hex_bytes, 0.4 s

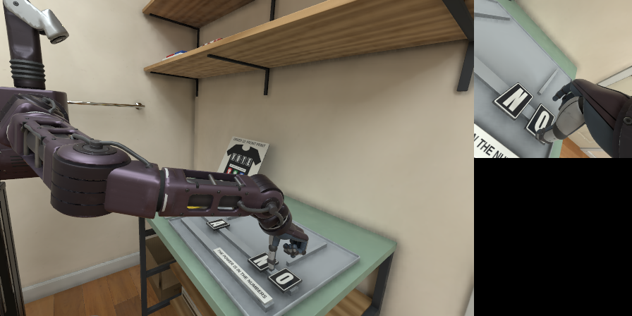R 124 322 449, 2 100 -1, 78 -1 63, 41, tips 12 3 105, 12 76 105, 6 37 62, -8 33 55, -18 33 50. Camera 1186, 1 21 98, 100 -6 0

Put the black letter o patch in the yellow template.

7917F88CC81983185B7FD800800800800800800800800800800800800800800800
